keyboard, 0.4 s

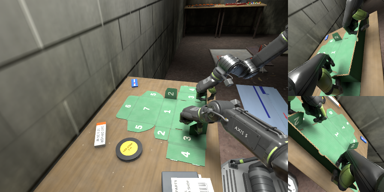R 284 512 677, 19 98 7, -96 18 20, 0, tips 18 34 108, 20 47 106, 6 45 63, -10 42 56, -22 42 51. L 172 514 506, -6 99 11, 44 13 -89, 27, tips 16 -18 107, 16 -75 108, 6 -44 74, -10 -40 66, -21 -39 59. Base. Camera 1356, -4 56 83, 100 6 0

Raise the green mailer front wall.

L> d17 w43 e12 x1
